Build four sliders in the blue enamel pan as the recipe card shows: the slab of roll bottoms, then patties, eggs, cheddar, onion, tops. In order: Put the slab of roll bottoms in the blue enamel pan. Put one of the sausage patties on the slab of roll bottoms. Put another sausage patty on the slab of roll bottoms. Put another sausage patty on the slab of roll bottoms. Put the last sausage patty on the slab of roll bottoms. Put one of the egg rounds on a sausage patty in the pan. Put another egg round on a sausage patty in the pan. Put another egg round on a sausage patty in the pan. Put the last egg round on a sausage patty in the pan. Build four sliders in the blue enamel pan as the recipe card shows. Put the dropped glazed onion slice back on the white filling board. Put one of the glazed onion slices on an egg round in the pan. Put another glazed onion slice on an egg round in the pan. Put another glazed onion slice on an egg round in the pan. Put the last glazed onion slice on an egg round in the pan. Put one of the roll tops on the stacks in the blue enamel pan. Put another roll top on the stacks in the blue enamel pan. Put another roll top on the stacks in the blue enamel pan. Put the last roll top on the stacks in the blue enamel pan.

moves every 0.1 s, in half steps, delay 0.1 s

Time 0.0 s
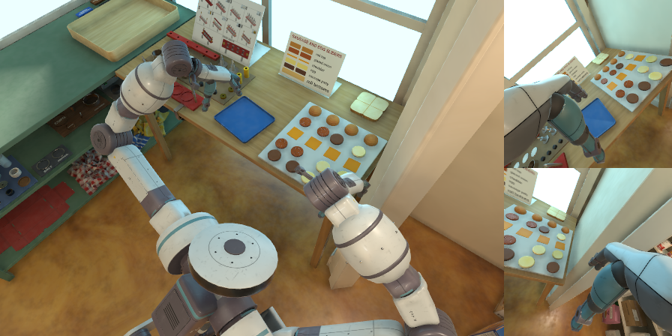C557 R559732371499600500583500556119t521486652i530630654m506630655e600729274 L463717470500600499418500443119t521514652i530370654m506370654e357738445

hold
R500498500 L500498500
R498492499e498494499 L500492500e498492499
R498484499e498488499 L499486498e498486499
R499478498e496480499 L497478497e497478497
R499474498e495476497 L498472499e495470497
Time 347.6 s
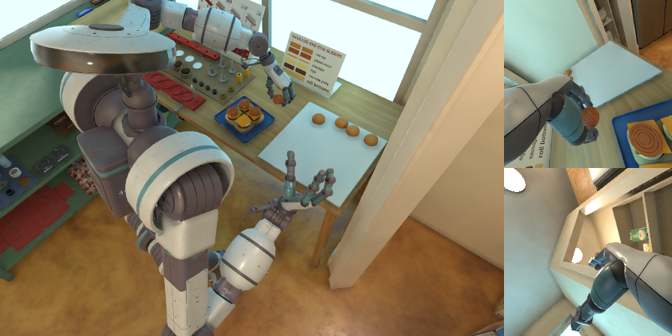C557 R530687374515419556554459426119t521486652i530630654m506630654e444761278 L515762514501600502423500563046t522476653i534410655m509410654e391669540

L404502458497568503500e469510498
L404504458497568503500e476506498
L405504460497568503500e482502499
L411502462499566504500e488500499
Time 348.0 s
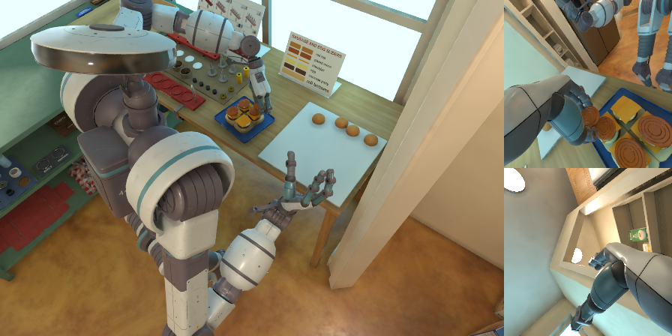C557 R530687374515419556554459426119t521486652i530630654m506630654e444761278 L495763504502600501463500593046t522476653i534410655m509410654e383672540

L424506466499556504500e492502500
L448504478499536504500e496500499
L470508488499520504500e502500501
L487506494
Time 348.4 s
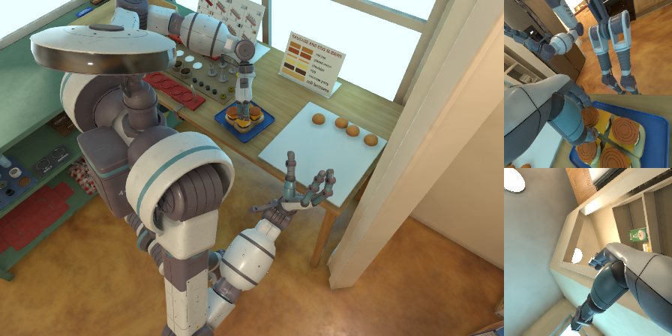C557 R530687374515419556554459426119t521486652i530630654m506630654e444761279 L479763498502600500501500600046t522476653i534410655m509410654e379671539

hold
L500500500499500502500
hold
L500506500
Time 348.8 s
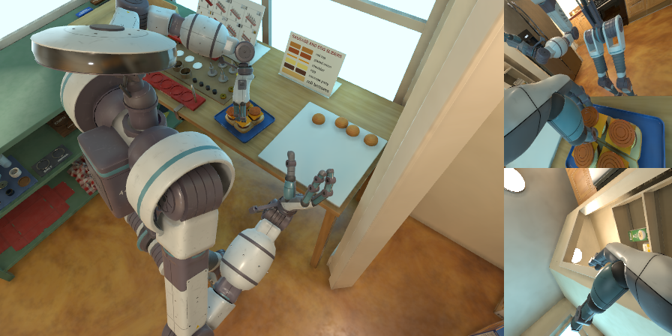C557 R530687374515419556554459426119t521486652i530630654m506630654e444761279 L477764497500600500505500600046t522476653i534410655m509410654e380671539

L500520500
L498532499
L498538499
L498530501500500500500
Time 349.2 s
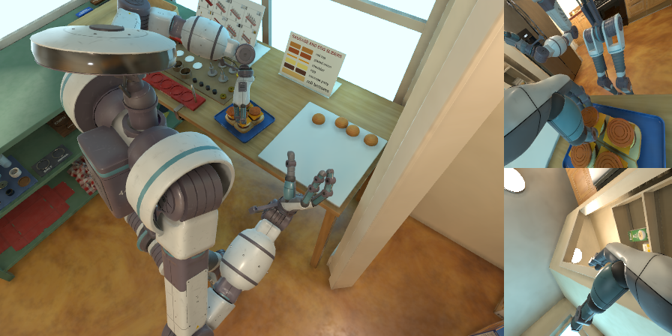C557 R530687374515419556554459426119t521486652i530630654m506630654e444761279 L477769497500600500505500600046t522476653i534410655m509410654e381674539

L499516502
L500504500
hold
hold
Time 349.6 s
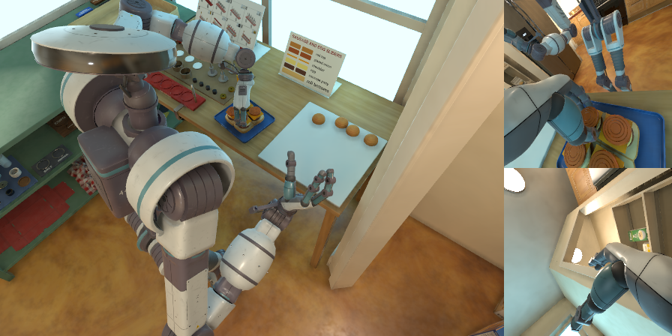C557 R530687374515419556554459426119t521486652i530630654m506630654e444761279 L477772497500600499505501600046t522476653i534410655m509410654e381675539

Lm500501500
Lt500501500i500498500m500498500
Lt500504500i500494500m500494500
Lt500505500i500493500m500492500
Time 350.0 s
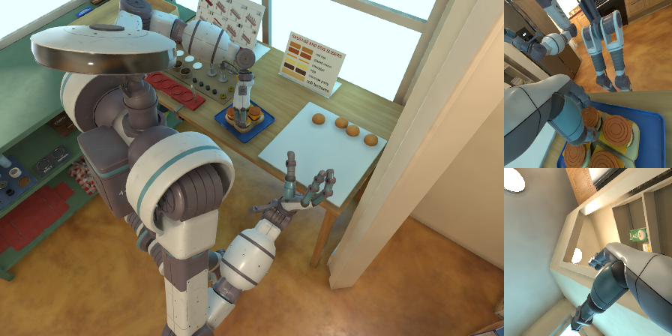C557 R530687374515419556554459426119t521486652i530630654m506630654e444761279 L477772497500600500505500600048t521477653i534408655m509409654e381675539

Lt500505500
Lt500503500
hold
hold
